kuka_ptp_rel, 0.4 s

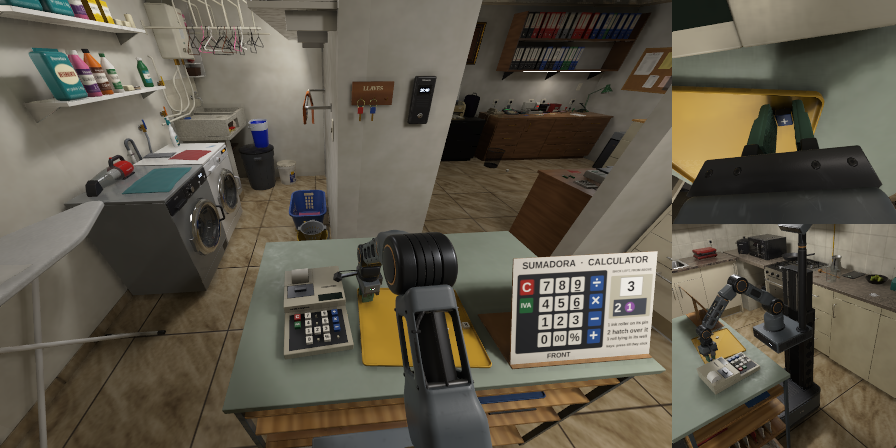R joints -1 42 94 0 44 84, 553 8 24, -1 0 -100, 99 12 -1, 23. Torso joints 497. Base. Camera 28 159 702, 82 -7 -57, -9 -100 0

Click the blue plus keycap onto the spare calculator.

GRIP(0.0)
